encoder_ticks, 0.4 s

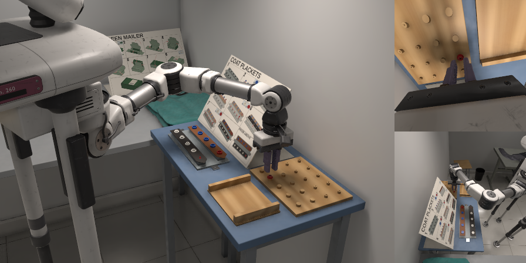R joints -16 97 88 98 82 90 28, 672 -292 58, -1 -1 -100, -94 35 0, 17. Torso joints 596. Camera -254 -898 741, 63 63 -46, 70 -71 -1
1871,3157,3054,3165,2981,3074,2366,17,596

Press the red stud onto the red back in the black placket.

1868,3145,3068,3173,2997,3059,2363,17,596
